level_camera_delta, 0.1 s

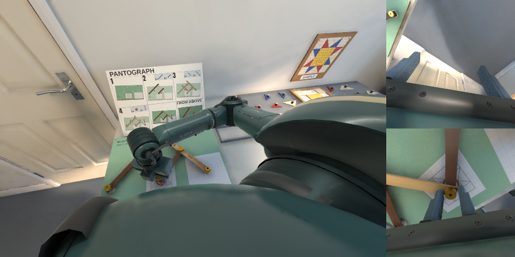R -121 475 186, 0 100 0, 97 0 -26, 28. L -531 200 24, 0 100 0, -82 0 -57, 110. Base. Head -35 49. Camera 529, 0 75 66, 100 0 0

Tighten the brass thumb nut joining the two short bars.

R500500500500487500500 B500500500
